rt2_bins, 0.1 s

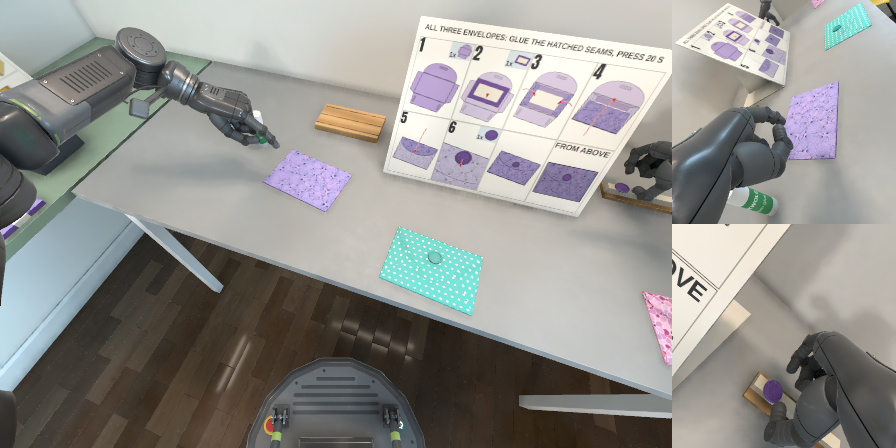R 534 -628 38, 4 -1 -100, 98 -20 4, 22, tips 17 21 107, 17 72 107, 6 43 74, -10 41 66, -21 39 60. L 614 188 74, 0 -20 -98, 0 98 -20, 0, tips 32 -78 95, 29 -110 121, 6 -40 64, -10 -37 59, -22 -37 55. Base. Head 0 49. Camera 149 -2 493, 53 0 -85, 0 -100 0

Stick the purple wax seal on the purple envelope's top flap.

0 128 128 122 128 128 128 196 128 128 128 128 128 128 128 128 128 128 128 128 128 128 128 128 128 128 128 128 128 255 128 128 128 128 128 128 128 128 128 128 128 128 128 128 128 128 128 128 128 128
